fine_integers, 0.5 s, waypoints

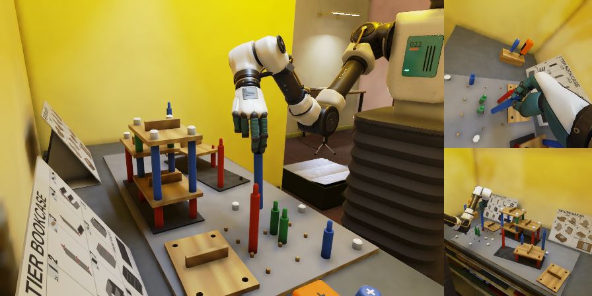R 558 -136 251, -3 7 -100, 63 78 3, 1, tips 16 39 124, 24 56 126, 6 54 125, -10 42 56, -22 42 51. Base. Camera 1035 330 450, -59 -75 -30, -78 62 1
55824,-13624,25097,-10311,-29098,-787,82,1618,3914,12356,2368,5554,12558,564,5437,12497,-1038,4185,5611,-2191,4159,5067,0,0,0

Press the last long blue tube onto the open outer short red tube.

53365,-26257,26860,-18525,-25268,-210,0,1709,5386,11770,2171,4708,12224,549,4747,12167,-1060,4205,5602,-2118,4079,5109,-1,4,1
